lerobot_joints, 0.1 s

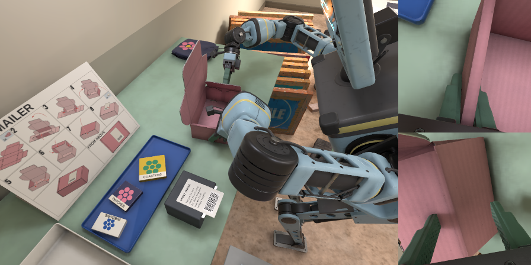R joints 127 58 -87 103 -53 62 -143, 524 -168 85, 0 73 -68, 0 -68 -73, 63. L joints 150 25 -116 119 73 -68 99, 522 83 23, 48 0 -88, 0 -100 1, 9. Torso joints 265. Base. Camera 423 593 641, 19 -63 -75, -96 -27 -2
{"right_j1.pos": 126.7, "right_j2.pos": 57.6, "right_j3.pos": -86.9, "right_j4.pos": 103.2, "right_j5.pos": -53.1, "right_j6.pos": 61.8, "right_j7.pos": -142.5, "right_grip.pos": 58, "left_j1.pos": 149.9, "left_j2.pos": 25.1, "left_j3.pos": -115.5, "left_j4.pos": 119.1, "left_j5.pos": 72.5, "left_j6.pos": -68.1, "left_j7.pos": 98.8, "left_grip.pos": 9, "t1.pos": 265.1, "forward.pos": 0.0, "left.pos": 0.0, "turn_left.pos": 0.0}

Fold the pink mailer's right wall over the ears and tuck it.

{"right_j1.pos": 132.3, "right_j2.pos": 53.2, "right_j3.pos": -90.8, "right_j4.pos": 103.3, "right_j5.pos": -56.0, "right_j6.pos": 62.6, "right_j7.pos": -136.8, "right_grip.pos": 60, "left_j1.pos": 149.0, "left_j2.pos": 24.3, "left_j3.pos": -117.2, "left_j4.pos": 120.3, "left_j5.pos": 68.1, "left_j6.pos": -68.3, "left_j7.pos": 101.8, "left_grip.pos": 7, "t1.pos": 262.1, "forward.pos": -0.1, "left.pos": 0.1, "turn_left.pos": 0.0}
